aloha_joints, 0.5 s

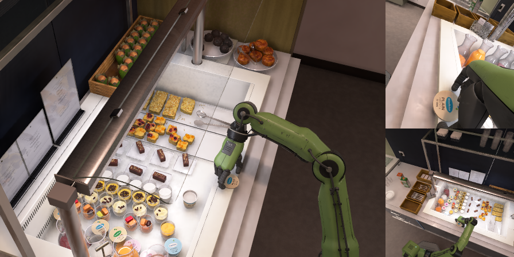R joints -15 141 62 97 110, 434 -373 189, -15 8 -99, 49 87 0, 41, tips 15 8 117, 15 85 118, 6 43 75, -10 40 66. Torso joints 143. Camera 469 440 1283, 8 -67 -73, -98 -17 5
[-0.255, 2.455, 1.076, 1.686, 1.919, 0.43, 0.015, 0.008, 0.117, 0.015, 0.085, 0.118, 0.006, 0.043, 0.075, -0.010, 0.040, 0.066, 0.143]

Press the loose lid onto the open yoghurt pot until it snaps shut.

[-0.265, 2.451, 1.080, 1.689, 1.896, 0.41, 0.015, 0.011, 0.114, 0.015, 0.082, 0.114, 0.006, 0.043, 0.075, -0.010, 0.040, 0.066, 0.142]
